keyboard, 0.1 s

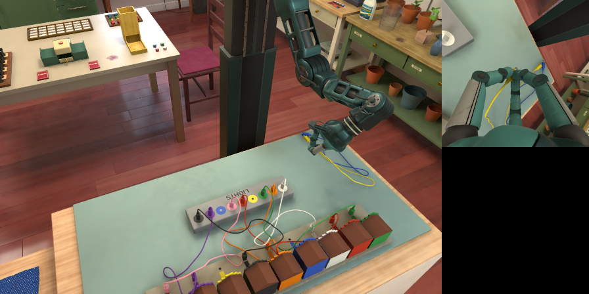R 308 722 751, -33 82 47, 64 -18 75, 3, tips 0 -14 152, 2 1 151, -12 7 152. Base. Camera 1708, 0 70 72, 100 0 0

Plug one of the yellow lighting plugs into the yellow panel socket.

> a8 r8 s16 k3 e1 l1 x3
